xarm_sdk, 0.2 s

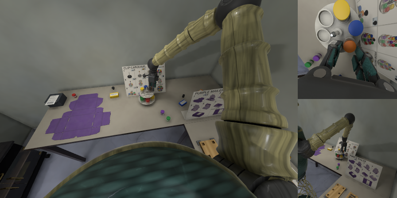R 782 -177 161, 0 0 -100, 86 -51 0, 41. Base. Camera 126 -16 781, 64 -13 -76, -19 -98 0
arm.set_servo_cartesian([781.8, -177.0, 161.3, -179.9, 0.1, 59.5])
arm.set_gripper_position(313)
base.move(0.0, 0.0, 0.0)

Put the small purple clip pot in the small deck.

arm.set_servo_cartesian([782.0, -177.2, 166.2, -180.0, 0.1, 59.5])
base.move(-0.2, 0.0, 0.0)
